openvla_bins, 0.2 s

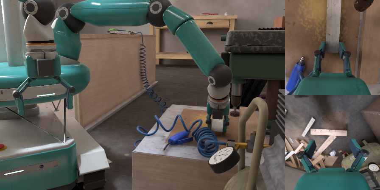R -228 39 636, 0 98 22, 88 -10 46, 96. L 267 115 957, 14 74 65, 96 6 -28, 39. Camera 346, 0 -98 -22

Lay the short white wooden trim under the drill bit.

128 128 128 128 128 128 255 128 120 126 128 128 128 79
